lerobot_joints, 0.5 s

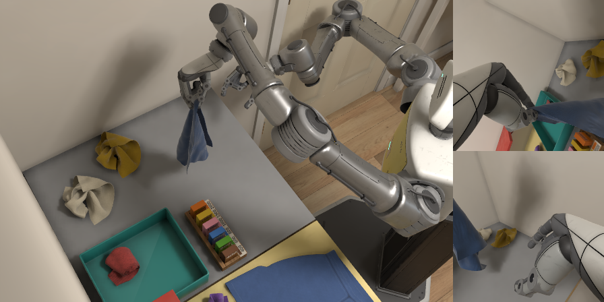R joints 52 59 -52 134 27 -62 115, 617 -79 180, 24 68 -69, 97 -19 15, 42, tips 12 11 134, 16 91 136, 6 47 80, -11 43 71. L joints 123 32 -95 58 -104 106 -125, 695 113 364, -15 48 -86, -89 -45 -10, 0, tips 17 -42 133, 18 -57 134, 7 -48 68, -11 -47 60. Torso joints 577. Base. Camera 452 919 1504, 9 -52 -85, -96 -26 6
{"right_j1.pos": 52.3, "right_j2.pos": 59.0, "right_j3.pos": -52.5, "right_j4.pos": 134.2, "right_j5.pos": 26.6, "right_j6.pos": -61.8, "right_j7.pos": 114.9, "right_grip.pos": 40, "right_thumb_x.pos": 12.0, "right_thumb_y.pos": 10.7, "right_thumb_z.pos": 134.3, "right_index_x.pos": 16.3, "right_index_y.pos": 91.1, "right_index_z.pos": 135.9, "right_middle_x.pos": 6.5, "right_middle_y.pos": 46.7, "right_middle_z.pos": 80.0, "right_ring_x.pos": -10.9, "right_ring_y.pos": 43.3, "right_ring_z.pos": 71.3, "left_j1.pos": 122.9, "left_j2.pos": 32.5, "left_j3.pos": -95.4, "left_j4.pos": 57.7, "left_j5.pos": -103.5, "left_j6.pos": 106.4, "left_j7.pos": -125.2, "left_grip.pos": 0, "left_thumb_x.pos": 17.1, "left_thumb_y.pos": -41.6, "left_thumb_z.pos": 133.4, "left_index_x.pos": 17.8, "left_index_y.pos": -57.1, "left_index_z.pos": 134.5, "left_middle_x.pos": 7.0, "left_middle_y.pos": -48.4, "left_middle_z.pos": 67.6, "left_ring_x.pos": -11.2, "left_ring_y.pos": -46.8, "left_ring_z.pos": 60.4, "t1.pos": 577.4, "forward.pos": 0.0, "left.pos": 0.0, "turn_left.pos": 0.0}

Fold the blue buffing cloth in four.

{"right_j1.pos": 47.1, "right_j2.pos": 52.3, "right_j3.pos": -49.8, "right_j4.pos": 136.4, "right_j5.pos": 17.0, "right_j6.pos": -67.4, "right_j7.pos": 127.1, "right_grip.pos": 41, "right_thumb_x.pos": 12.3, "right_thumb_y.pos": 10.4, "right_thumb_z.pos": 134.3, "right_index_x.pos": 16.4, "right_index_y.pos": 91.3, "right_index_z.pos": 135.9, "right_middle_x.pos": 6.9, "right_middle_y.pos": 46.7, "right_middle_z.pos": 80.1, "right_ring_x.pos": -10.2, "right_ring_y.pos": 43.3, "right_ring_z.pos": 71.0, "left_j1.pos": 125.9, "left_j2.pos": 27.4, "left_j3.pos": -104.7, "left_j4.pos": 53.6, "left_j5.pos": -98.8, "left_j6.pos": 110.6, "left_j7.pos": -127.5, "left_grip.pos": 1, "left_thumb_x.pos": 18.1, "left_thumb_y.pos": -55.5, "left_thumb_z.pos": 128.4, "left_index_x.pos": 20.0, "left_index_y.pos": -43.2, "left_index_z.pos": 128.6, "left_middle_x.pos": 6.9, "left_middle_y.pos": -47.8, "left_middle_z.pos": 68.2, "left_ring_x.pos": -11.1, "left_ring_y.pos": -46.8, "left_ring_z.pos": 60.4, "t1.pos": 577.4, "forward.pos": 0.0, "left.pos": 0.0, "turn_left.pos": 0.0}
